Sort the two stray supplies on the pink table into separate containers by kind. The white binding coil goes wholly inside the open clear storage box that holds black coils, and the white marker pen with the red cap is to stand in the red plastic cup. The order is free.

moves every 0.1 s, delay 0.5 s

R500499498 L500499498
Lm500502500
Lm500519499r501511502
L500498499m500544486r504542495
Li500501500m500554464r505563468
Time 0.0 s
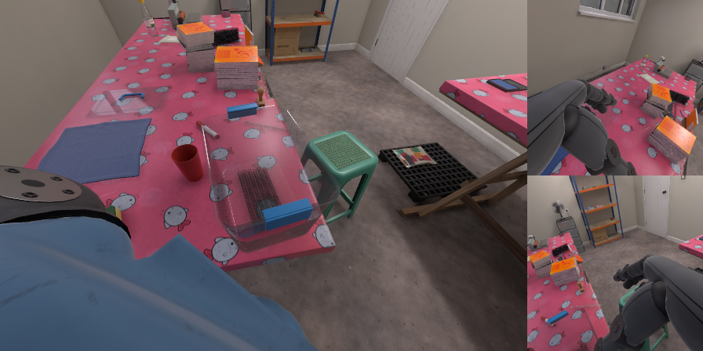C552 R547499293438568539553498585096t517487622i529606624m506607625r482607621e618517227 L441492359540562568588496452096t517513622i529394624m506393625r482393621e382492278

Lm500540458r503550450
Lm500517470r501522458
hold
Lm500501494r500501493
Li500501501m500500496r500499495
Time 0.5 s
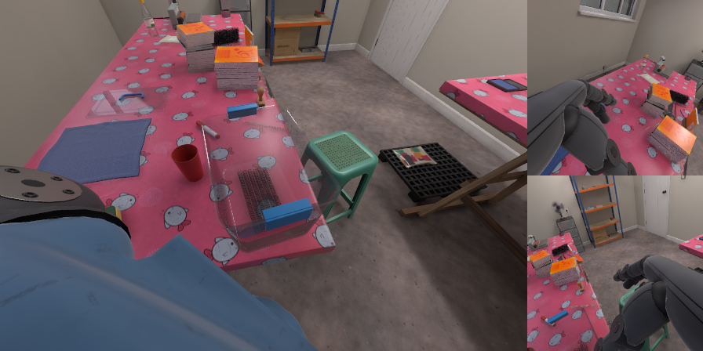C552 R547499293438568539553498585096t517487622i529606624m506607625r482607621e618517227 L441492359540562568588496452079t517513622i529395624m506439608r486439613e382492278

L499501501500502501500t500494502i499511502
L498506507499504502500t500489502i498516502
L496513514497507503500t500488501i499513500
L494519519496511505500t500488500i499509499
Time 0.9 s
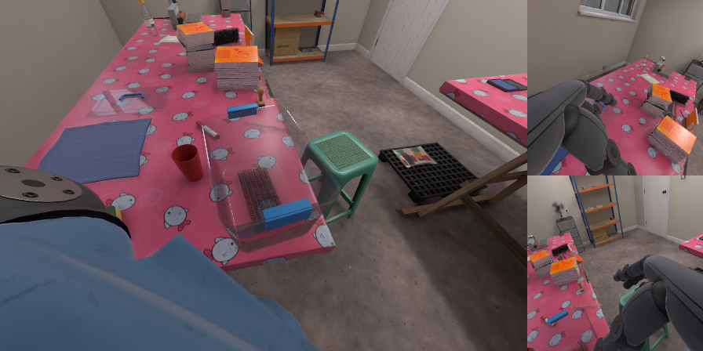C552 R547499293438568539553498585096t517487622i529606624m506607625r482607621e618517227 L441492359540562568588496452071t517513622i529395624m506456578r487461571e382492278

L493524521495514506500t500490500i499510500
L493527521495515506500t500489500i499512500
L493528521495516506500t500488500i499511500
L495529521495516507500t500490500i500505500
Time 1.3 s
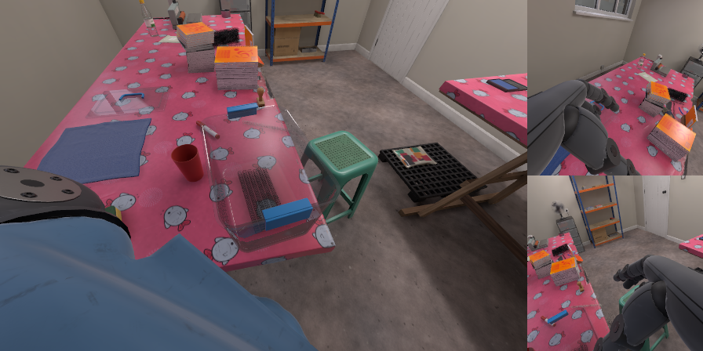C552 R547499293438568539553498585096t517487622i529606624m506607625r482607621e618517227 L440495362542565564585497447053t517503624i527410625m506456575r487460567e380495281

L495530520496516506500t500497500i500501500
L495530519496517505500t500497500i499508499m500500499r500500499
L495530519496517505500t500501500i500502500r500500499
L495531518497517505500t500496500r500500501
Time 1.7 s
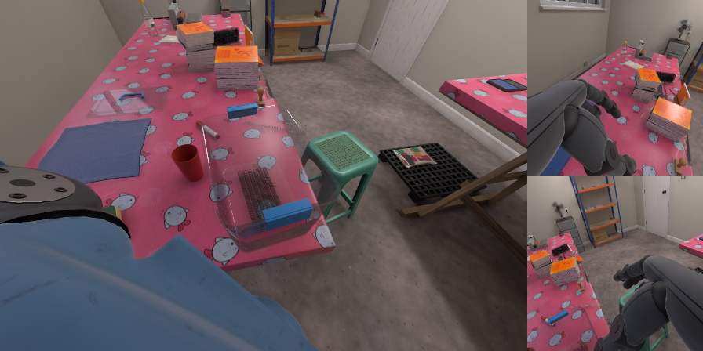C552 R547499293438568539553498585096t517487622i529606624m506607625r482607621e618517227 L438507372548573548571499429033t517489624i526424625m506456575r487460567e376509289

L495532518497517505500t500491499i499506499m500500499r500500499
L495532518497518504500t500497500i500499500m500500501r500500501
L496533518498518504500m500500501
R500499499 L496533518499517504500
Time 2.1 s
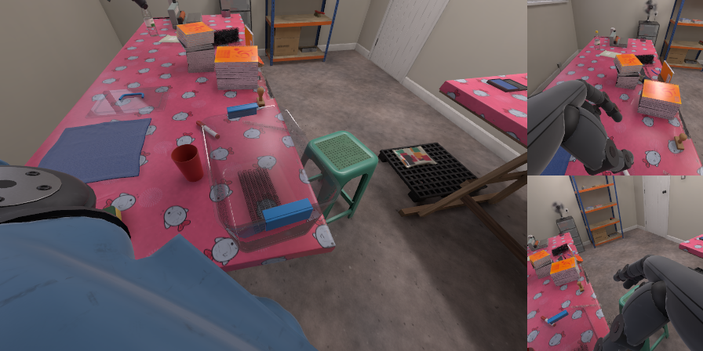C552 R547499293438568539553498585096t517487622i529606624m506607625r482607621e618517227 L436522380552580530551499414025t517484624i526429625m506456575r487460566e374518293

L497534518499517504500
L497535517499518504500i500499500r500500499
L497536517500518503500
L497537517500518503500
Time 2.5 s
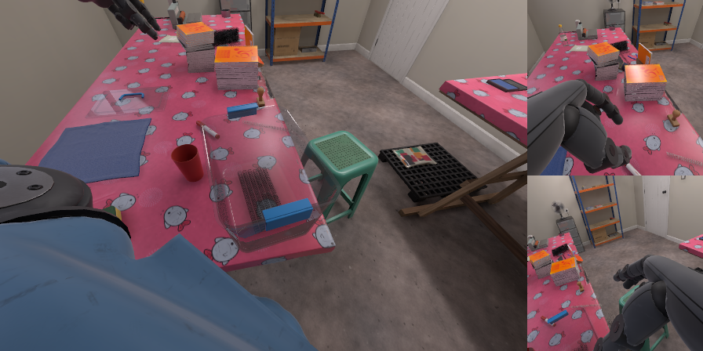C552 R547499293438568539553498585096t517487622i529606624m506607625r482607621e618517227 L433539390552585510522498403022t517480624i526428625m506456575r487460567e374523297

L498538517501517503500
L498540516501517503500
L498542516502517503500
L498543516503516503500
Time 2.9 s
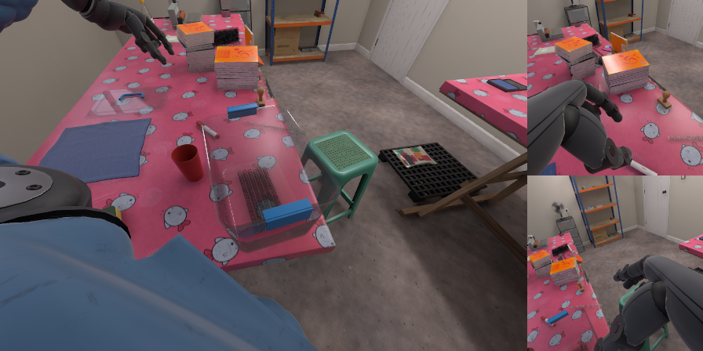C552 R547499293438568539553498585096t517487622i529606624m506607625r482607621e618517227 L432555397549587495496497400023t517481624i526427625m506456575r487460566e377529304

L498544514503515503500
L499542511502513503500
L499535508502510503500
L499525505502506502500
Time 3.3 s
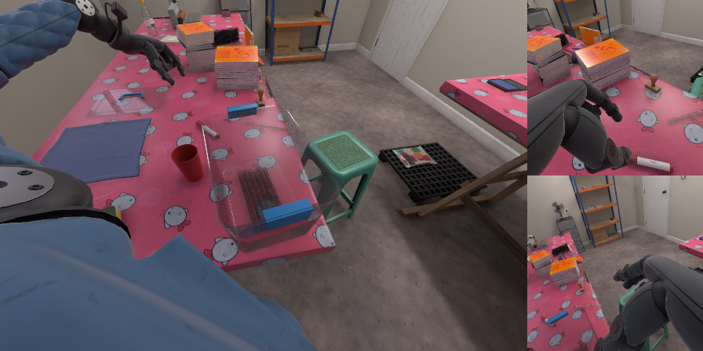C552 R547499293438568539553498585096t517487622i529606624m506607625r482607621e618517227 L431571404543589485473497404023t517481624i526427625m506456575r487460566e383536313

L499513502502503501500
hold
hold
L501498499500500500500
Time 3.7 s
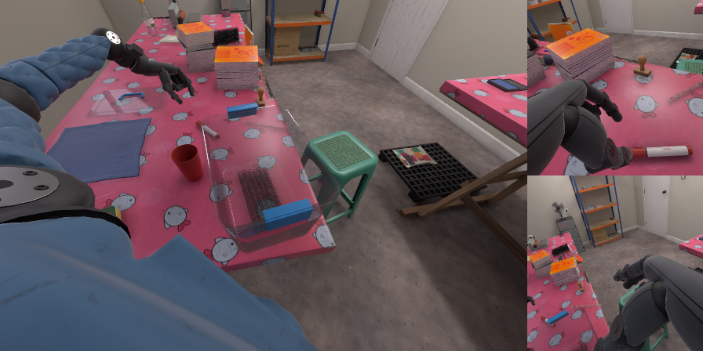C552 R547499293438568539553498585096t517487622i529606624m506607625r482607621e618517227 L430590409536591480455498411023t517481624i526427625m506456575r487460566e391545322

hold
L501500499
L503507499
L507516499
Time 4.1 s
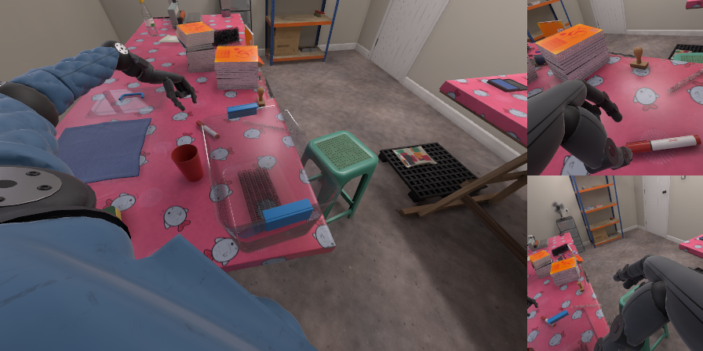C552 R547499293438568539553498585096t517487622i529606624m506607625r482607621e618517227 L430594410535591480452499412023t517481624i526427625m506456575r487460566e392547323

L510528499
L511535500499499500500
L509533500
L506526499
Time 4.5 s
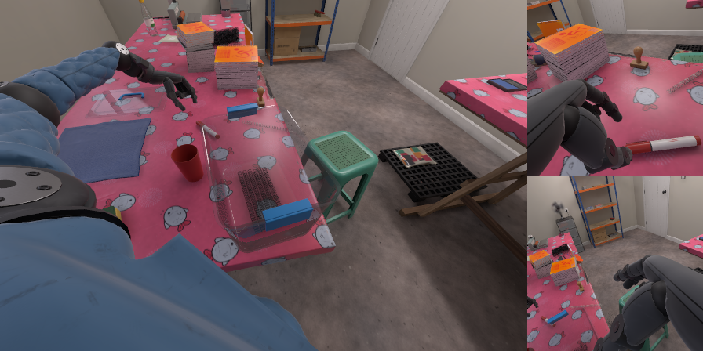C552 R547499293438568539553498585096t517487622i529606624m506607625r482607621e618517227 L430595411535591480452499412023t517481624i526427625m506456575r487460566e393548324

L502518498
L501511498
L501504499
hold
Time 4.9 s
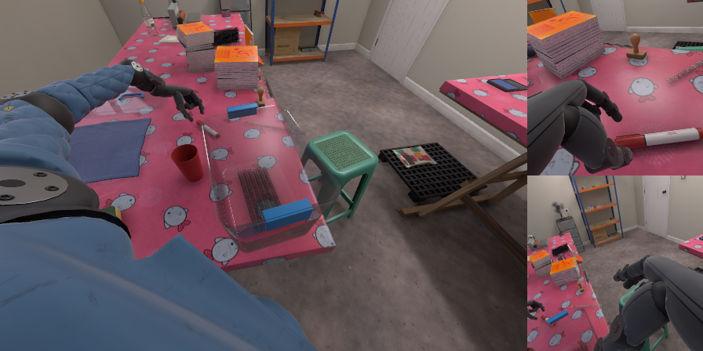C552 R547499293438568539553498585096t517487622i529606624m506607625r482607621e618517227 L435609411536591479453498412023t517481624i526427625m506456575r487460566e396554326

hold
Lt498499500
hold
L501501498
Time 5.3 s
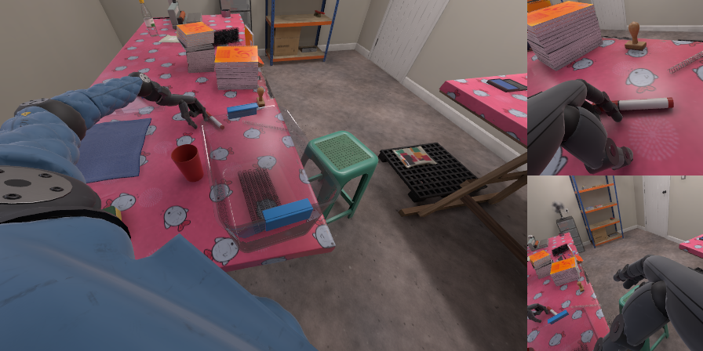C552 R547499293438568539553498585096t517487622i529606624m506607625r482607621e618517227 L435614411536591480453499412023t518481624i526427625m506456575r487460566e398556326

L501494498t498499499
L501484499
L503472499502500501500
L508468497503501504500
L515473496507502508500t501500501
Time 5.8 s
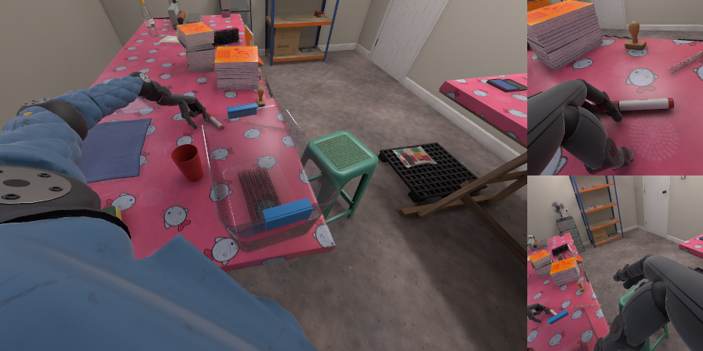C552 R547499293438568539553498585096t517487622i529606624m506607625r482607621e618517227 L435614412536591479453498412024t518481624i526427625m506456575r487460566e398556327

L521481496510503511500
L521484496512503512500
L519485496512503513500
L518485496512503513500
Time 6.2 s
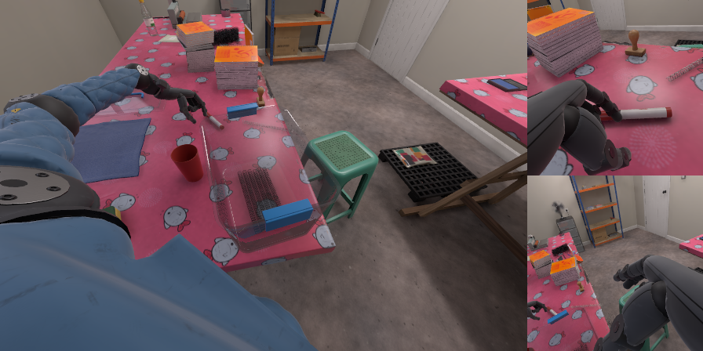C551 R549498295438568539552498585096t517487622i529606624m506607625r482607621e620516229 L438605413533593481453499412023t516480623i526427625m506456575r487460566e397551326

L517487495512503512500
L516488495513503512500
L515488494513503513500
L514490493513503513500
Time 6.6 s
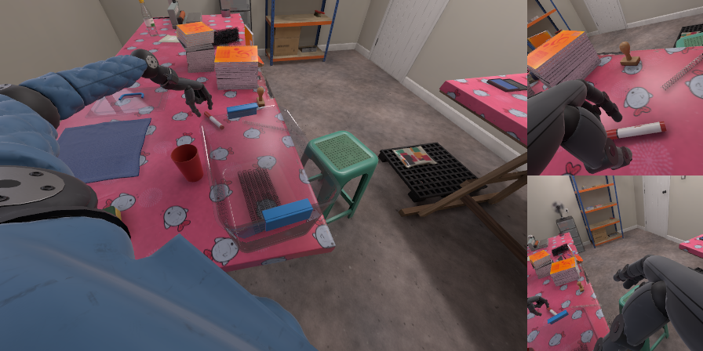C551 R549498295438568539552498585096t517487622i529606624m506607625r482607621e620517230 L446597412512599498449505414023t517480624i526427625m506456575r487460566e393546324

L513491493513502512500
L512494494511502511500
L510496495510502510500e504500504
L508498496508501508500e504500504
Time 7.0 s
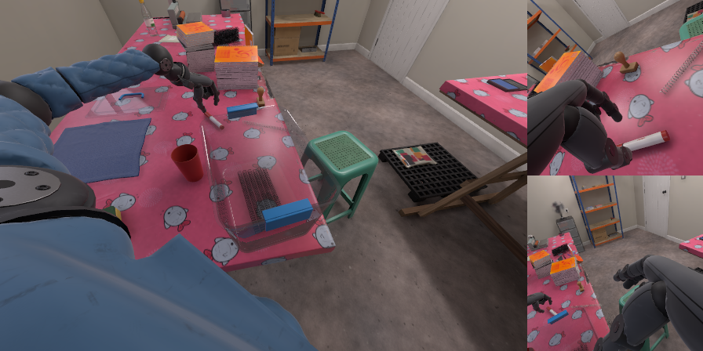C551 R549498295438568539552498585096t517487622i529606624m506607625r482607621e620517230 L452593411496599514444510418023t517480624i526427625m506456575r487460566e392545323

L505498497505500505500e504504503
L503500497502500502500e503504502
hold
hold
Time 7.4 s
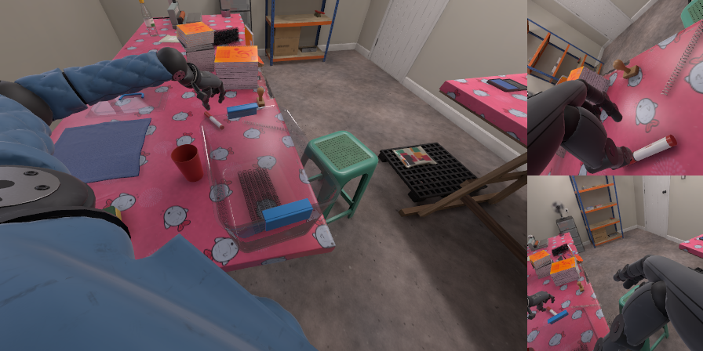C551 R549498295438568539552498585096t517487622i529606624m506607625r482607621e620517230 L457591410479592533439514422023t517480624i526427625m506456575r487460566e393545324

hold
hold
hold
L500497498
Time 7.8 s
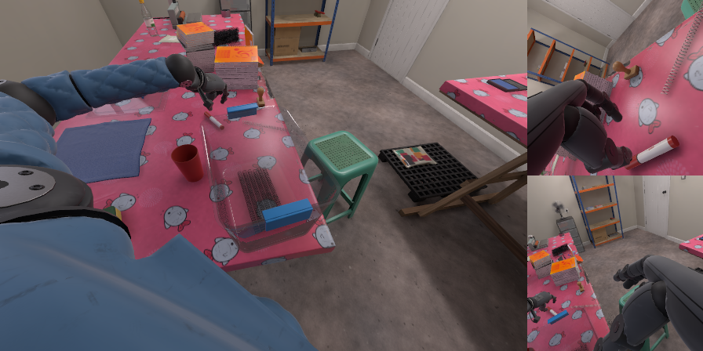C551 R549498295438568539552498585096t517487622i529606624m506607625r482607621e620517230 L458591409476590536439515422023t517480624i526427625m506456575r487460566e393545324

L500496497
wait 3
L500507499
L501518498501500501500
L501531497
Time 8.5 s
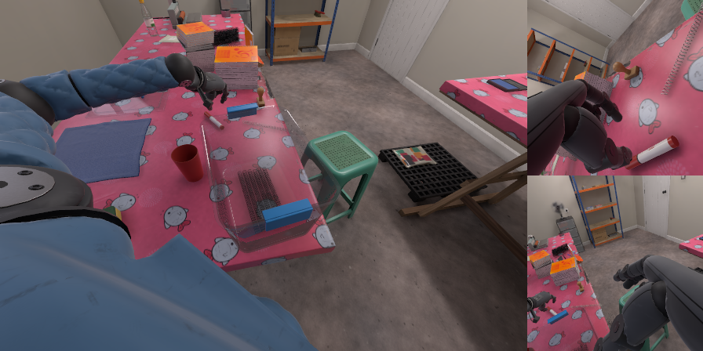C551 R549498295438568539552498585096t517487622i529606624m506607625r482607621e620517230 L458591409477590536439515422023t517480624i526427625m506456575r487460566e393545324

L501537497
L500535497
L500528498
L501519498
L500512498
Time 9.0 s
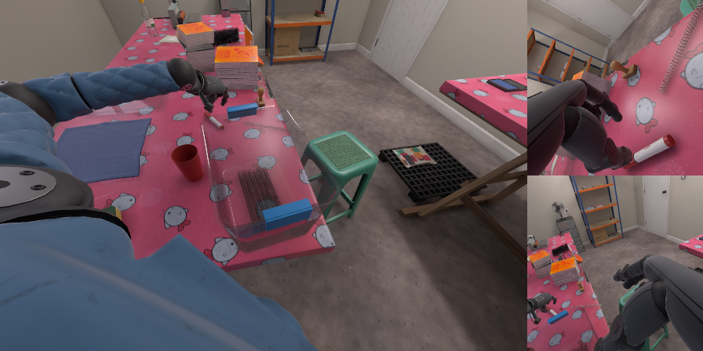C551 R549498295438568539552498585096t517487622i529606624m506607625r482607621e620517230 L458599409476590536439515422023t517480624i526427625m506456575r487460566e393547324

L500505499
hold
Lt501501500
Lt502501500
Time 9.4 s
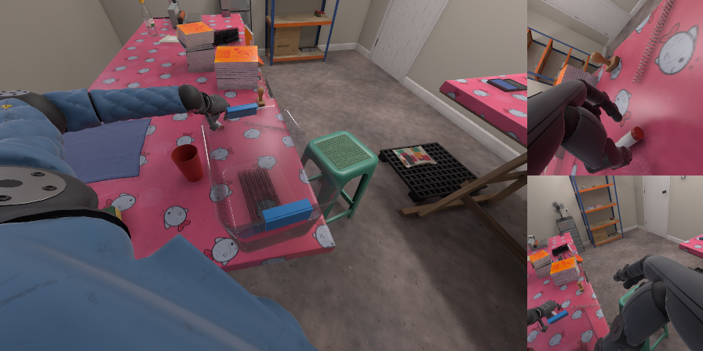C551 R549498295438568539552498585096t517487622i529606624m506607625r482607621e620517230 L458611408476590536439515422023t517480624i526427625m506456575r487460566e395551325

hold
L499501499
L499500499t502498500i500503500
Lt502495500i500505500
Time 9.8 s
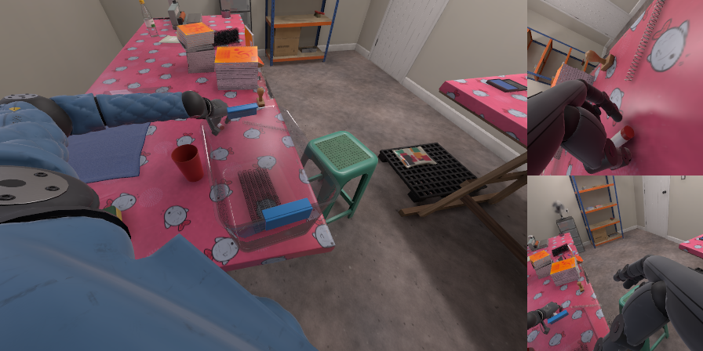C552 R547499293438568539553498585096t517487622i529606624m506607625r482607621e618518228 L457614407476590537438515423023t515480624i526427625m506456575r487460566e394553325

L499500499t501495500
Li500505500
Lt501496500i500505500
Lt501496500i499505500
Lt501495500i499505500
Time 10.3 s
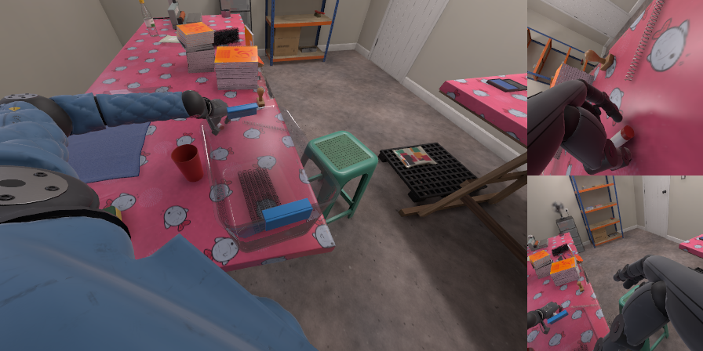C551 R549498296438568539552498585096t517487622i529606624m506607625r482607621e620517230 L458613408475590536439514422019t516479623i526430625m506456575r487460566e395552325

Lt501495500i499505500
L500499499t501495500i499505500
Lt501495500i499506500
Lt501495500i499506500
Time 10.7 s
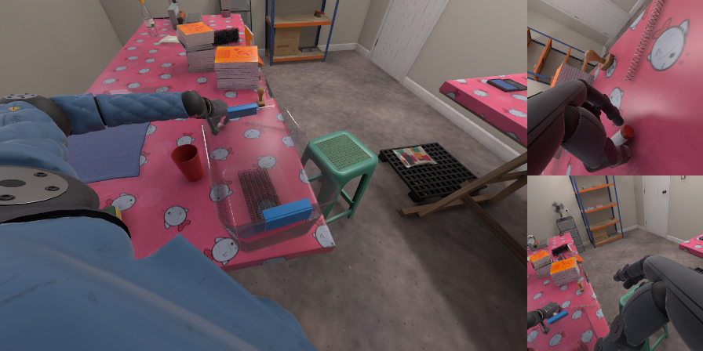C552 R547499293438568539553498585096t517487622i529606624m506607625r482607621e618517227 L457614407476590536438515423014t516476624i525435625m506456575r487460566e394552324

Lt501499500i500502500
Lt502494498i500507497m500500499
Lt502488496i499512494m500500497r500500497
Lt502488497i499511495
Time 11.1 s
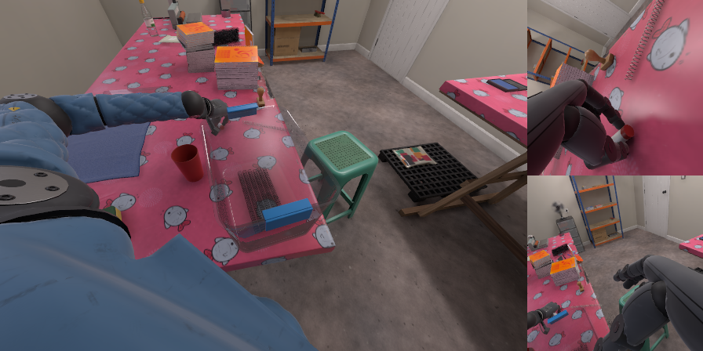C552 R547499293438568539553498585096t517487622i529606624m506607625r482607621e618517227 L457614407476590536438515423006t516472624i525441625m506456575r487460566e394552324

Lt502492498i500506498m500500497r500500497
Lm500500497r500500497
Lm500500497r500500497
Lt502493499m500500497r500500497
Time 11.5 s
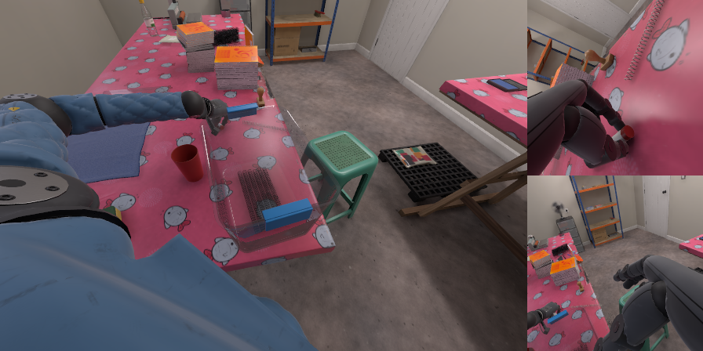C551 R549498295438568539552498585096t517487622i529606624m506607625r482607621e620517230 L458613408476590536439515422004t515470623i524444624m506456573r487460565e395552325

L500497499
L500492499m500500497r500499498
L500484499
L499474497499500499500m500500497r500499498
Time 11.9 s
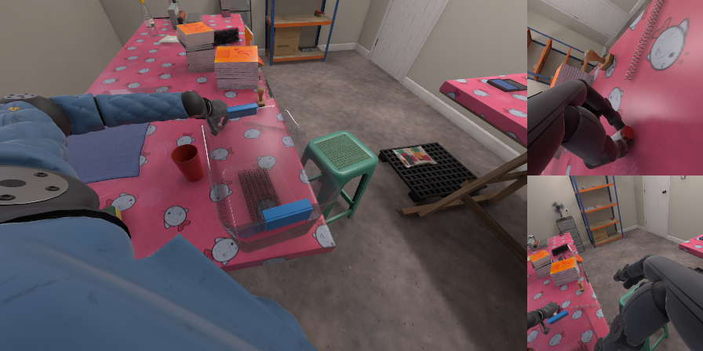C551 R549498295438568539552498585096t517487622i529606624m506607625r482607621e620517230 L458613408476590536439515422004t515470623i524443625m506456570r487460561e395552325

L497466495496499497500
L495462492492498493500
L493461490489497490500
L492464487488496488500
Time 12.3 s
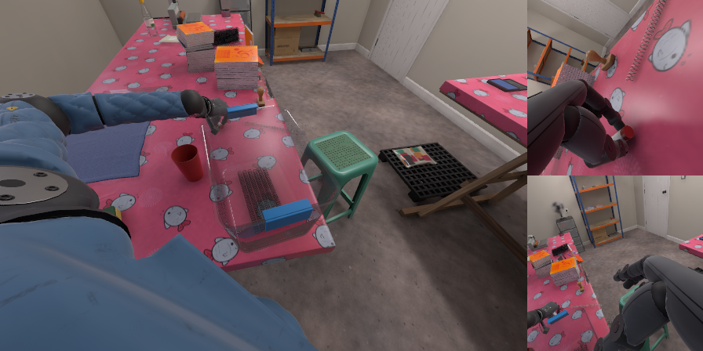C551 R549498295438568539552498585096t517487622i529606624m506607625r482607621e620517230 L458610408476590536439515422004t515470624i524443625m506456566r487459559e395551325

L492467485487496488500t502492498i499508497m500499499r500499500
L493471484487496488500t502490497i499510496r500499499
L492474483487497488500t502488497i499511496
L492476482488497487500t502490497i499509496
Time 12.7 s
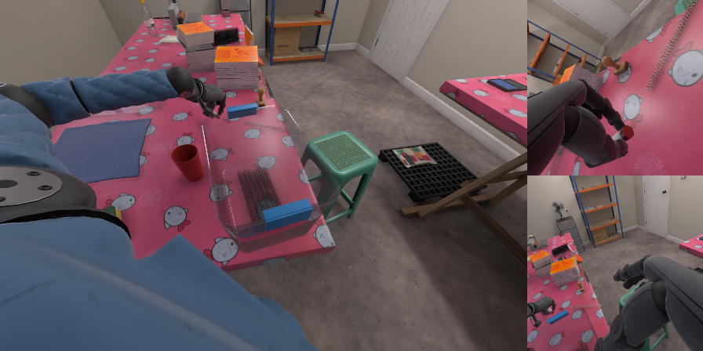C551 R549498295438568539552498585096t517487622i529606624m506607625r482607621e620517230 L456595405484595526442512419004t515470624i524443625m506456565r487459557e391544322

L492477481488497487500t503489497i499511496
L493478479487497487500t504487496i499512495
L493479478487497487500t504486496i499514495
L493480477488497487500t503487496i499512495
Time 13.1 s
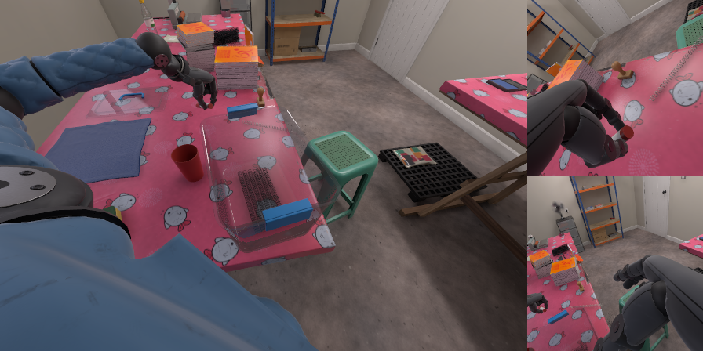C552 R547499293438568539553498585096t517487622i529606624m506607625r482607621e618517227 L452584397501600507448506415004t515470623i524444625m506455564r486458557e385539316

L493482476488497487500t503486496i499514494e491495486
L493483474488498487500t504485496i499515494
L493483473488498487500i499514494
L493484472488498487500
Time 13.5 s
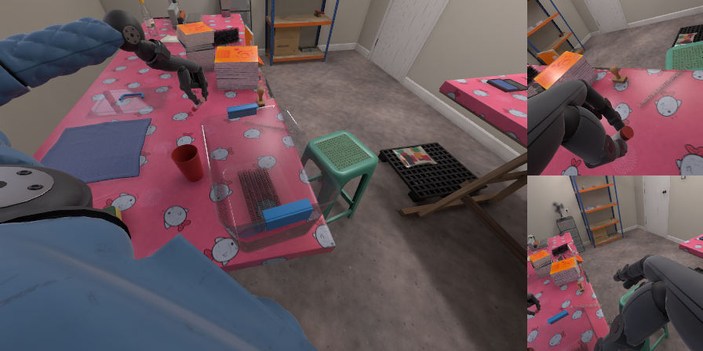C552 R547499293438568539553498585096t517487622i529606624m506607625r482607621e618517227 L450575388521597489453500412004t515469623i524444625m506455564r486458556e380534310

L494485471488499486500
L495485470488499486500
L495487469488500486500
L495489467488500486500
